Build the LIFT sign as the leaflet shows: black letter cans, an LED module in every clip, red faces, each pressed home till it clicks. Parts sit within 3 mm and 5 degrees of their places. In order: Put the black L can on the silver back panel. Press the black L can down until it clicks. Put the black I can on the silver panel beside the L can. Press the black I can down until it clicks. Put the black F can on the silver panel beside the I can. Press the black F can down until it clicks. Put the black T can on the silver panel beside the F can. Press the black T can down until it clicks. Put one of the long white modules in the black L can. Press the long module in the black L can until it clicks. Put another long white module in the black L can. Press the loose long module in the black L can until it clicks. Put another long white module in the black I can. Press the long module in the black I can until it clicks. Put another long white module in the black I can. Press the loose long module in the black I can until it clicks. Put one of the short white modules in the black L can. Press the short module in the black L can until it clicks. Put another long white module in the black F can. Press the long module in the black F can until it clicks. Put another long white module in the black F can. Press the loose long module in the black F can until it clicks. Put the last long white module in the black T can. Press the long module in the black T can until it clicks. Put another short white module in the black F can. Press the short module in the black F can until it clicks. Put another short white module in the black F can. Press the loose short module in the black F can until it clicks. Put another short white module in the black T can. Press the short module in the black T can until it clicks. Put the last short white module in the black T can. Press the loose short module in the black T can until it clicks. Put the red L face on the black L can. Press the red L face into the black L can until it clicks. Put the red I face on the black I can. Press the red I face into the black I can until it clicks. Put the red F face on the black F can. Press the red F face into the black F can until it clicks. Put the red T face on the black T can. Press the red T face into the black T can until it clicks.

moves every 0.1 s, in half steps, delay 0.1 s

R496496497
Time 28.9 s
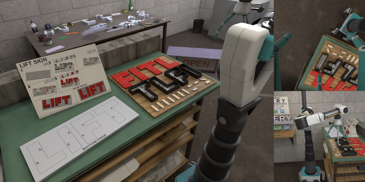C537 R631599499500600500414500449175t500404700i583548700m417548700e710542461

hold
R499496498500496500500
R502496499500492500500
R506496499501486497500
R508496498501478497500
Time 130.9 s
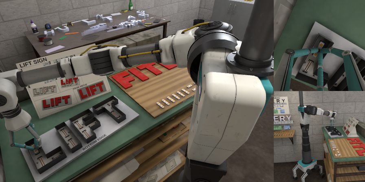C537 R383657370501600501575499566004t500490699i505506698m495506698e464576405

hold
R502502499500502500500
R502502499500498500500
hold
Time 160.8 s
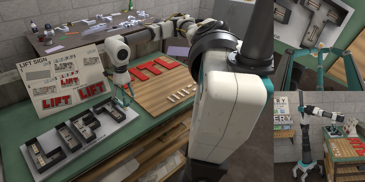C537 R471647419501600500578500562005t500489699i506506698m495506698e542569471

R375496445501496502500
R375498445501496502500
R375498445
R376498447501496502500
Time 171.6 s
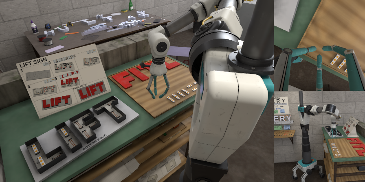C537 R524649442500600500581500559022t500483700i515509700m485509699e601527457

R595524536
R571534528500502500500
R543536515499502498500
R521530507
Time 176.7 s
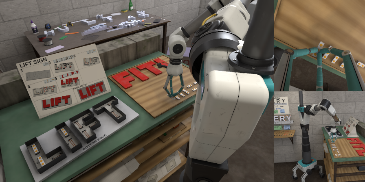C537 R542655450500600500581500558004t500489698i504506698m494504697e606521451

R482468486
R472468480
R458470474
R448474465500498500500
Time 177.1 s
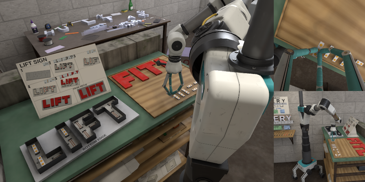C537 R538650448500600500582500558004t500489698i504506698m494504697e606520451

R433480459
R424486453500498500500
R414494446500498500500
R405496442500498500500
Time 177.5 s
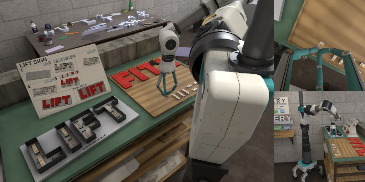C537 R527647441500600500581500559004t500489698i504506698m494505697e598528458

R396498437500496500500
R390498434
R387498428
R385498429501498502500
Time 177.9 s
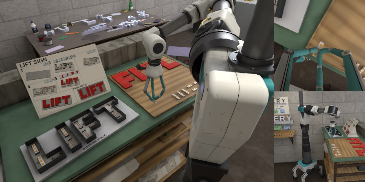C537 R509647431501600500580500560004t500489698i504505698m494505697e580545469

R387498428501496502500
R387498428
R387498428e360590501
R387498428500498500500e360578490
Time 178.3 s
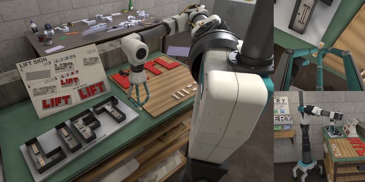C537 R490647419500600500579500562004t500489698i504505698m494505697e555565472

R388496430501496502500e361564479
R388496430e365556470
R388496430501496502500e371546463
R388498430
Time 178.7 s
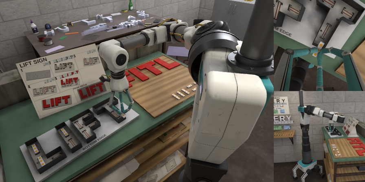C537 R470647407500600500578500563004t500489698i504505698m494505698e530576467

R388498430501496502500
R390498429
R393496432
R400498435501498502500
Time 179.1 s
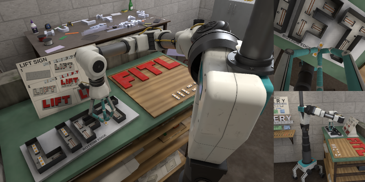C537 R450647395500600500576500564004t500489698i504505698m494505698e509581457

R407498441
R416498445501496502500
R425498452
R434498456
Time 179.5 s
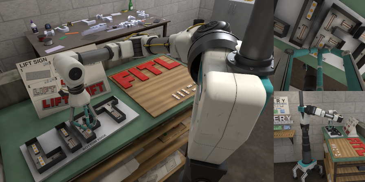C537 R434647385500600500576500566004t500489698i504505698m494505698e494583447

R444500463
R451500468
R464506475
R473510482500498500500
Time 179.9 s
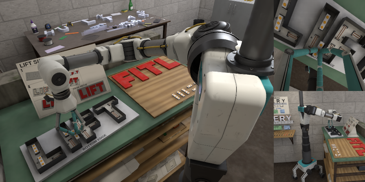C537 R424647379500600500575500566004t500489698i504505698m494505698e487583440

R486512489
R494510492
hold
hold
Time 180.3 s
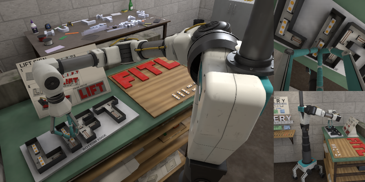C537 R421650377500600500575499567004t500489698i504505698m494505698e485583438

R501498497
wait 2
R500506500
R500516500501500497500
R500526500503500496500
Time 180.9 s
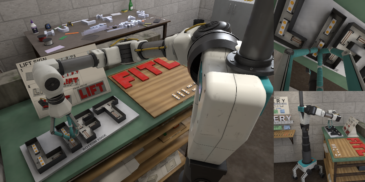C537 R421651378501600500575499567004t500489698i504505698m494505698e485584438

R499528498505500496500
R500524496
R500516496504500498500
R501510497
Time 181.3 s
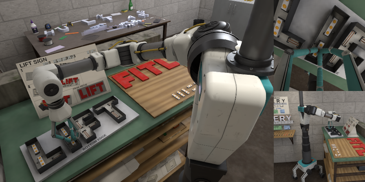C537 R421656377503600502575496567004t500489698i504505698m494505698e485585436

R501506497
R501504497
hold
R505500496
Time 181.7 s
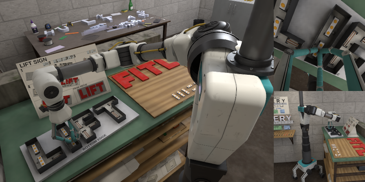C537 R421657378503600503575496566004t500489698i504505698m494505698e484586436

R505500493
hold
R503500492
R499500494499496498500
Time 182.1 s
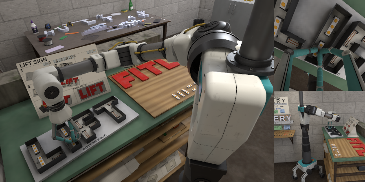C537 R421657377503600503575496566004t500489698i504505698m494505698e484586435

R496498495500494500500
R496498495498500501500
R498498496497508504500
R499498498497504504500
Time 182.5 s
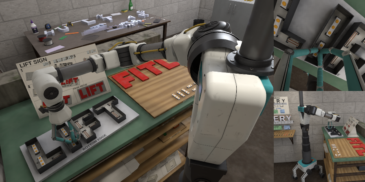C537 R421657377503600502574496567005t500490698i504507698m494507698e484586435

R499500498496496506500
R499500498497496504500
R502500499499502503500
hold
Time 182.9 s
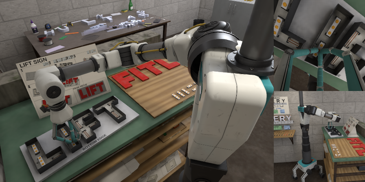C537 R421657377501600501574499567005t500490698i504507698m494507698e486586437

R502502499
R502502499500500500500
hold
hold
hold
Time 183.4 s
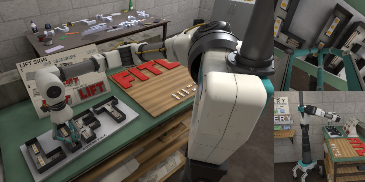C537 R421657377501600501575499567005t500490698i504506698m494506698e486586437

R501498497t500506499i496494498m504495498
R501496497t500502500i501497500m500497500
R501494497t500498501i506500501m495500501
R499494498t500496501i508501502m493501502
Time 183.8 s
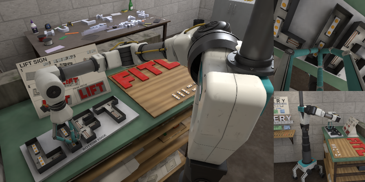C537 R421657377501600501575499566006t500489699i505506698m493506698e486586437

R499490498499500503500t500495501i508501502m493501502
R501488497t500501501i501498501m500499501
R501488497t500503500i496497500m504498500
R500492496t500505500
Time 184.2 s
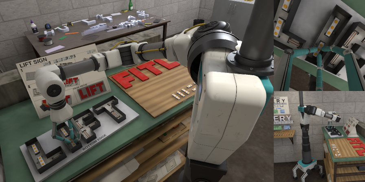C537 R421656377500600500575500567010t500489700i510505700m490506700e486586437

R498496496t500505500i495498500m505498500
Rt500504500i495498500m504498500
R500500496t500505500m504497500
R501502497t500501500i499499500m501499500
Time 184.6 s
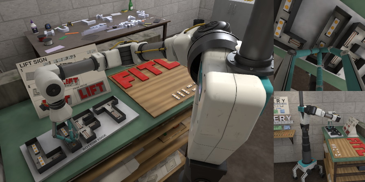C537 R420656377500600500575500566000t500494700i506503700m494504700e486586437

R501506497t500505498i493496497m506496497
R501510497t500505498m507496497
R501514497
R503516496
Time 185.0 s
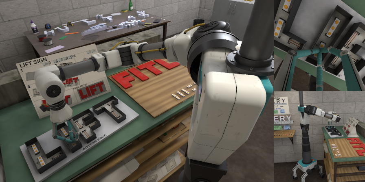C537 R420657377500600500575500566000t500495699i505503699m495503699e486586437

R503522496t500508497i489493496m510494496
R501526497t500509497i488492495m512493495
hold
R501524497
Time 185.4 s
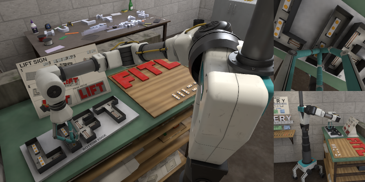C537 R420657377499600500575500566000t500496699i505504699m496504699e486586437

hold
hold
R504514498
R504504498m511492496
R504482498t500503498i494495497m506495497
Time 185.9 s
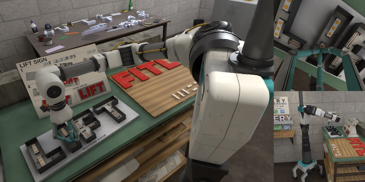C537 R420657377500600500575500566000t500496699i504504699m496504699e486586436

R506458499t500494500i503501500m497501500
R517446507500504500500t500488501i510505501m490505501
R533448517500510500500t500489501i510506501
R560468536500518500500
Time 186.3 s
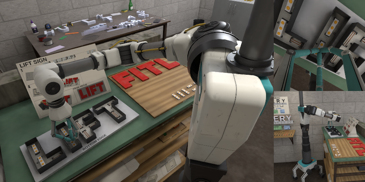C537 R421651377500600500575500566012t500487699i510506699m490506699e487584439

R580484550500524500500
R601494562500530500500
R611496568499534498500
R615498571499536498500
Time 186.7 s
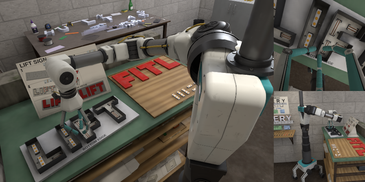C537 R435649386499600500584501554021t500483700i515509700m486508700e500583451

R616498573501536497500
R616498573501536497500
R616498570501536497500
R616498570499536498500
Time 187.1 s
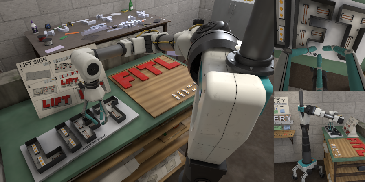C537 R455648400499600500594500534021t500483700i515509700m486508700e521580463

R615498571500534500500
R616498573500534500500
R615498571501536497500
R615496571501536497500
